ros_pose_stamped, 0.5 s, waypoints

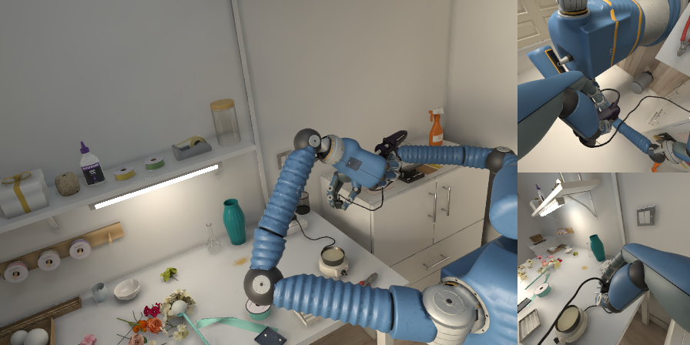R 759 60 198, -30 67 -68, 89 45 5, 28, tips 27 47 198, 37 100 199, 7 103 199, -22 97 194. L 452 107 501, 43 -85 -30, 85 27 44, 25, tips 27 -50 197, 37 -103 200, 7 -97 200, -22 -91 193. Camera -441 898 1082, 84 -34 -43, -44 -89 -15
right_pose: {position: {x: 0.7589, y: 0.0604, z: 0.1980}, orientation: {x: -0.470, y: -0.787, z: -0.229, w: 0.326}}
right_gripper: {position: 0.0282}
right_thumb: {thumb_x: 0.0274, thumb_y: 0.0472, thumb_z: 0.1978}
right_index: {index_x: 0.0372, index_y: 0.0998, index_z: 0.1993}
right_middle: {middle_x: 0.0075, middle_y: 0.1028, middle_z: 0.1991}
right_ring: {ring_x: -0.0218, ring_y: 0.0965, ring_z: 0.1936}
left_pose: {position: {x: 0.4521, y: 0.1075, z: 0.5014}, orientation: {x: 0.575, y: 0.565, z: -0.182, w: 0.563}}
left_gripper: {position: 0.0249}
left_thumb: {thumb_x: 0.0268, thumb_y: -0.0495, thumb_z: 0.1967}
left_index: {index_x: 0.0371, index_y: -0.1033, index_z: 0.1997}
left_middle: {middle_x: 0.0072, middle_y: -0.0974, middle_z: 0.2001}
left_ring: {ring_x: -0.0220, ring_y: -0.0911, ring_z: 0.1927}

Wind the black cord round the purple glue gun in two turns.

right_pose: {position: {x: 0.6050, y: 0.0300, z: 0.1551}, orientation: {x: -0.445, y: -0.771, z: -0.227, w: 0.394}}
right_gripper: {position: 0.0133}
right_thumb: {thumb_x: 0.0296, thumb_y: 0.0838, thumb_z: 0.1855}
right_index: {index_x: 0.0366, index_y: 0.0785, index_z: 0.1926}
right_middle: {middle_x: 0.0075, middle_y: 0.0908, middle_z: 0.1954}
left_pose: {position: {x: 0.5301, y: 0.1362, z: 0.5613}, orientation: {x: 0.480, y: 0.655, z: -0.170, w: 0.559}}
left_gripper: {position: 0.0103}
left_thumb: {thumb_x: 0.0300, thumb_y: -0.0835, thumb_z: 0.1846}
left_index: {index_x: 0.0367, index_y: -0.0811, index_z: 0.1922}
left_middle: {middle_x: 0.0078, middle_y: -0.0839, middle_z: 0.1943}
left_ring: {ring_x: -0.0217, ring_y: -0.0884, ring_z: 0.1916}
